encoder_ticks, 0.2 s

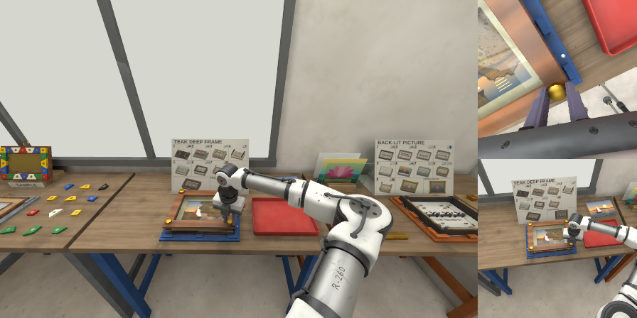R joints 50 97 -94 110 95 -84 77, 709 42 71, 0 0 -100, -30 -95 0, 26. Torso joints 668. Base. Camera 260 1 622, 86 1 -51, 1 -100 0
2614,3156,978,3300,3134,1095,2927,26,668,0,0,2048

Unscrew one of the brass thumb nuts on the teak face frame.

2613,3145,986,3297,3127,1084,2568,21,667,0,0,2048
